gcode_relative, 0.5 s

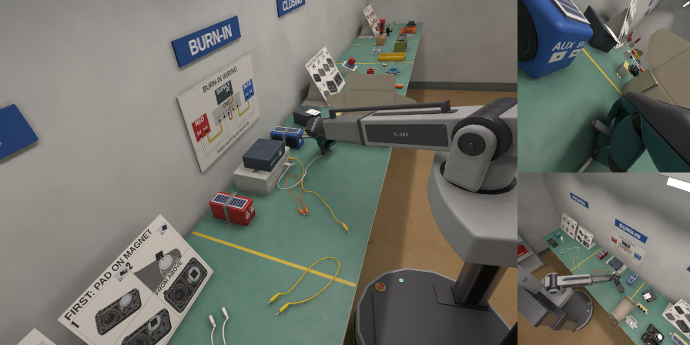R 469 -527 -3, -15 -1 -99, -19 -98 4, 0, tips 16 32 104, 19 57 104, 7 36 87, -9 31 78, -18 32 70. Base. Camera 375 702 785, 29 -76 -58, -96 -25 -15

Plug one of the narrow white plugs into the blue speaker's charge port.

G91 G1 X-0.4 Y0.2 Z-0.2 A0.0 B0.0 C0.0 S0.2
M100 (thumb) 0.6 7.3 -3.5
M100 (index) 1.2 -6.3 -3.2
M100 (middle) 0.1 -3.9 -7.6
M100 (ring) 0.2 -1.7 -6.7
M100 (little) 2.3 -1.9 -7.3
